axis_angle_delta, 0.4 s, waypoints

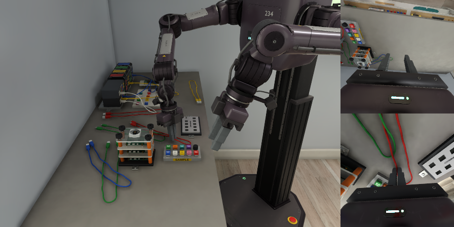R 488 -76 26, -4 13 -99, -96 -30 -1, 3. L 556 294 247, 33 -17 -93, 47 88 0, 40. Base. Camera 922 760 640, -40 -79 -47, -88 47 -3

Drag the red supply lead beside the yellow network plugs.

right position: -5.0 7.2 13.6; rotation: 0.02 0.00 1.00 4.5; gripper: 0.0
left position: -0.1 0.0 0.1; rotation: 0.38 -0.86 0.35 0.1
base: 0.0 0.0 0.0
